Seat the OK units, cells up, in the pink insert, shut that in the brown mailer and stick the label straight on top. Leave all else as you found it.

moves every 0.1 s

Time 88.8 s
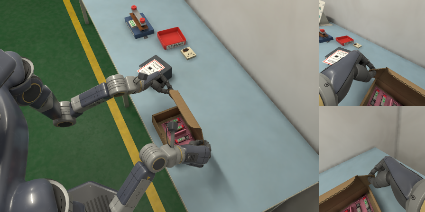C555 R540718362533564569592494461000t514539623i517551625m506544565r490541557l479541553e458735288 L511718421575564482472506404000t515461623i518449625m507456565r491459557l479460552e402735403

R491501503501517501500 L499500494499485500500
R489501505501516501500 L499500492499486500500
R488502507501513501500t505519492i504477489r500501499 L498500490499489500500t504481492m500500499r500499499l500499499
R487502508501508500500 L499500489499493500500
R489502507500504500500e506497504 L499500491500497500500
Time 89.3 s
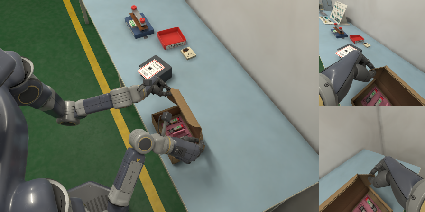C555 R536718363552563558577496436000t514541623i517552626m506545563r490543556l478542551e461734293 L511719418577563501498503400000t515460623i517448626m507455563r490457556l478458551e407733403

R493501505 L499500494
R497500503500500501500
hold
hold
hold
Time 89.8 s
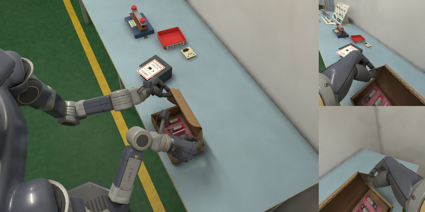C555 R534719364553563557575497434000t515540623i517552626m506545563r490543556l478542551e462733294 L510719418577563502499504400000t516460623i517448626m507455563r490457556l478458551e408733403

R493500507499496500500 L501500490500504500500
R489500512499492500500 L502500484500508500500
R488501516499490499500 L504500481500510500500
R489501517499490499500 L506501481501511500500
R489504512500492497500 L502504483502508498500
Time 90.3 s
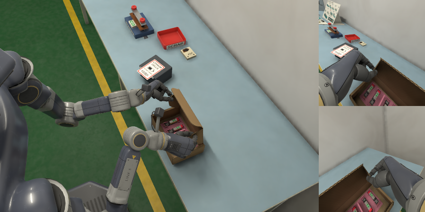C555 R531719368548564561581494442000t519539624i516553626m506545563r490543556l478542551e461733293 L511719412577563495489505401000t520461624i517447626m507455563r490457556l478458551e406734402

R488507508502495496500t498519492 L498507485502506496500t497480492i504525488
R489507506502496497500 L497506487
Rt495520492 L500504490500504498500
R496503507 L503503492t494481492i505527488
L503503492499503500500
